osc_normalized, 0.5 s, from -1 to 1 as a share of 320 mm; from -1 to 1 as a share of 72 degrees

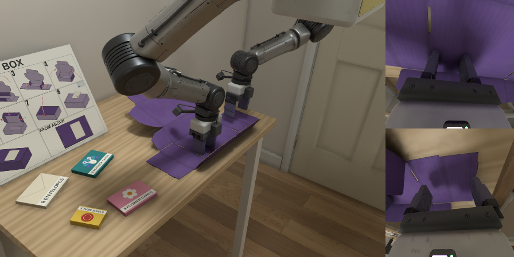R 286 -140 837, 1 8 -100, -2 -100 -8, 85. L 255 104 814, 0 0 -100, -3 -100 0, 45. Base. Camera -238 873 1408, 50 -71 -51, -80 -60 5

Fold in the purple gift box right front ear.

[-0.215, -0.151, 0.004, 0.000, 0.000, 0.000, -0.81, 0.000, 0.000, 0.000, 0.000, 0.000, 0.000, 0.05, 0.000, 0.000, 0.000]
